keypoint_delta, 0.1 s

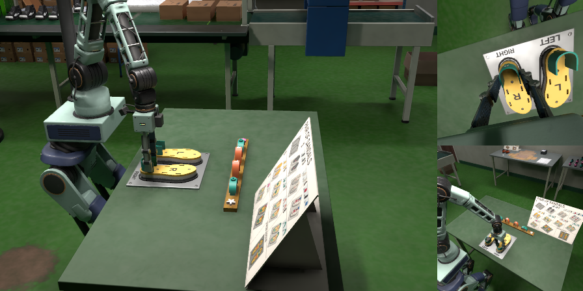R -241 731 1413, 0 100 0, 12 0 99, 51. Base. Camera 1616, -1 43 90, 100 3 0

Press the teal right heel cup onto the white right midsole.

R500500500499500492501500508
